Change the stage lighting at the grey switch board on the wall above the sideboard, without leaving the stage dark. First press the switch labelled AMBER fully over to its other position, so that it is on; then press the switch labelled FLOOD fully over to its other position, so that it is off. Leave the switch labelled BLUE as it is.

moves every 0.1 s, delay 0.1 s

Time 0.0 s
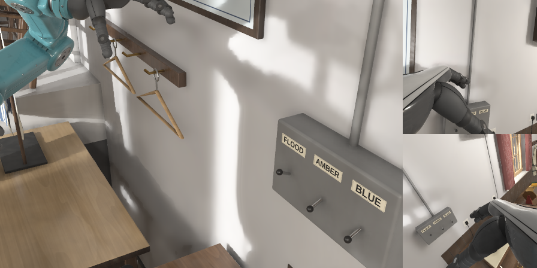C528 R429561368547550573583502445096t515488623i521606624m504606625e394548277 L473552433557552437418541460096t515512623i521394624m504394625e410582510

hold
Lt507496501i500497499m500499500
Lt537474501i501491496m500491499
Lt558443487i503475486m500478495
Lt551418467i505469479m500461482
Lt512411453i505470475m500464479
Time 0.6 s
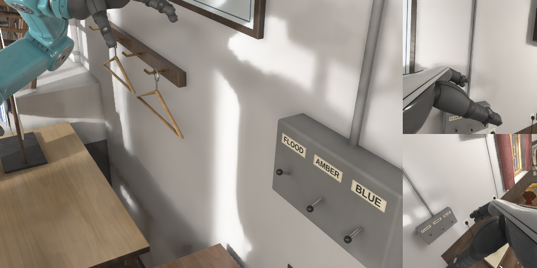C528 R429561368547550573583502444096t515488623i521606624m504606625e394548277 L473552433557552437418541460090t551490624i522386620m504384624e410582510

Lt486436463i503484485m500480487
Li501496496m500493493
Lt486489495i501499499m500501500
Lt492501505i501509508m500530517
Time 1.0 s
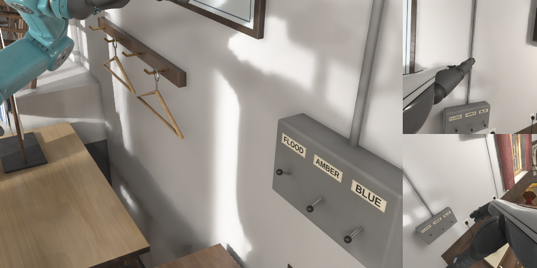C528 R429561368547550573583502444096t515488623i521606624m504606625e394548277 L473552433557552437418541460033t564402577i527358600m504350606e410582510

Lt491510512i502520516m501585512
Lt485517516i502522516m501605471
Lt480518512i502516511m501576442
Lt483512506i501511506m501529451
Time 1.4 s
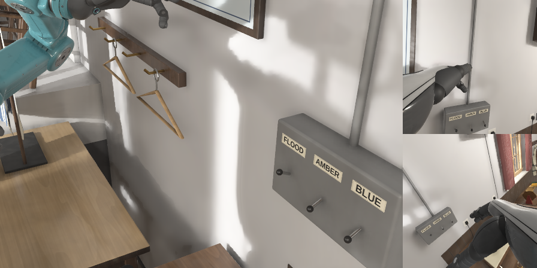C528 R429561368547550573583502444096t515488623i521606624m504606625e394548277 L473552433557552437418541460000t551408588i529376614m505432618e410582510

Lt489508503i500510504
Lt496503500m500500493
Lt499503501m500499495
L506504501t500502500
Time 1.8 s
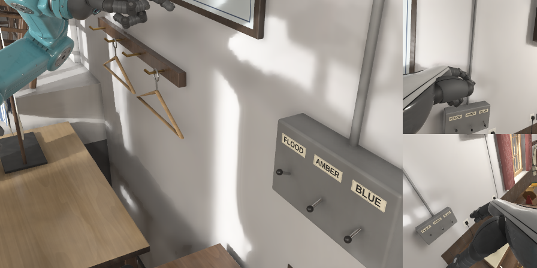C528 R429561368547550573583502444096t515488623i521606624m504606625e394548277 L473552433557552437418541460000t533420595i529389621m506461568e410582510

L515511501499499501500
L526522502498499502500
L536531503497499503500
L540537504497498503500
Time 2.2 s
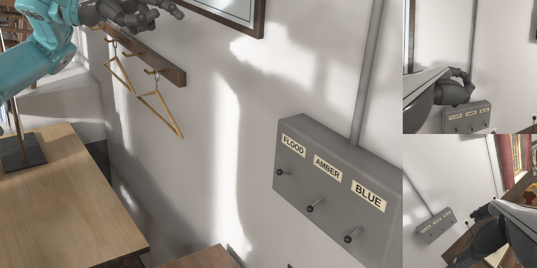C528 R429561368547550573583502445096t515488623i521606624m504606625e394548277 L479557433557552437418540459000t533422595i529390621m506460564e412585510

L540540504497497502500
L536543503497496501500
L533545502497496501500e505528494
L529547500497495500500e504530493
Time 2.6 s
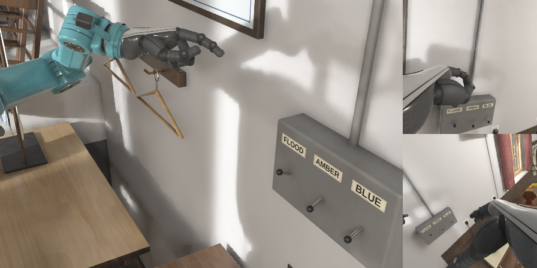C528 R429561368547550573583502444096t515488623i521606624m504606625e394548277 L496573435558552437418535454000t533422595i529390621m506460564e417598507

L526550499497494499500e505537488
L522552496497493499500e505542485
L519553494498492499500
L516553492498491498500
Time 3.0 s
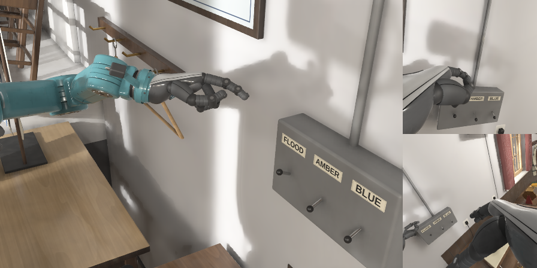C528 R429561368547550573583502444096t515488623i521606624m504606625e394548277 L507594434563549439422533446000t533422595i529390621m506460564e418612503

L515553490498490498500
L514553488498489498500e498548466
L514553487499489497500e496545462
L516553486499488497500e496543457
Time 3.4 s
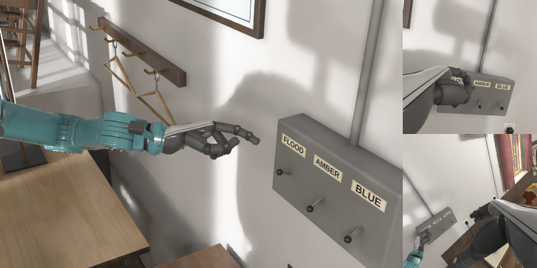C528 R429561368547550573583502444096t515488623i521606624m504606625e394548277 L514616430572545447431533435000t533422595i529390621m506460564e419633491

L518551484499487497500e498539452
L522546483499487497500e502531449
L525540483499487497500e506523450
L524530485500489497500
